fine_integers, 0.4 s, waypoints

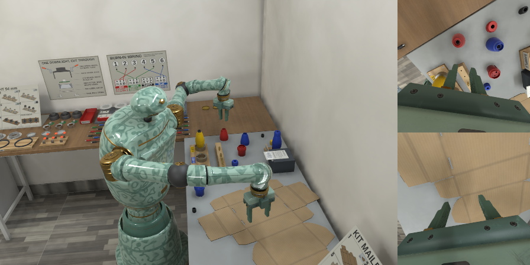R 682 -117 110, 0 0 -100, 68 73 0, 66. L 281 502 173, 0 0 -100, 98 -18 0, 28. Base. Camera 944 -1050 1045, -41 77 -49, 90 44 -6
68161,-11700,10981,11456,29250,-1,6617,28114,50216,17270,24156,20081,-48,2788,0,0,0

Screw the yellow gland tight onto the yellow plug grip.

68164,-11670,10980,11456,29252,-5,6617,42070,54949,14140,20621,23733,-68,4888,-1,-17,-1
